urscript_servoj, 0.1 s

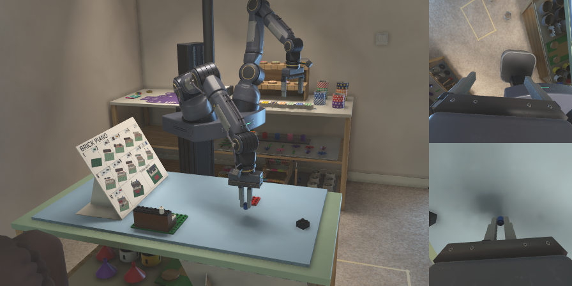R joints 18 68 -5 53 -18 53 50, 606 -379 65, 0 0 -100, -87 -50 0, 14. L joints 25 -9 20 132 -20 56 7, 272 265 317, 0 0 -100, 0 -100 0, 110. Torso joints 581. Base. Camera 1549 -1301 719, -73 61 -31, 65 76 -3
servoj([0.3177, 1.1878, -0.0911, 0.9327, -0.3071, 0.9169, 0.8734]) # right
rq_move(222) # right
servoj([0.4359, -0.1571, 0.3566, 2.3067, -0.3550, 0.9829, 0.1159]) # left
rq_move(0) # left
set_torso([0.581])
set_base([0.000, 0.000, 0.0000])

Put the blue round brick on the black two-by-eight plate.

servoj([0.3848, 1.0854, -0.0864, 1.0085, -0.3019, 0.9231, 0.7940]) # right
rq_move(238) # right
set_base([0.000, 0.000, 0.0001])
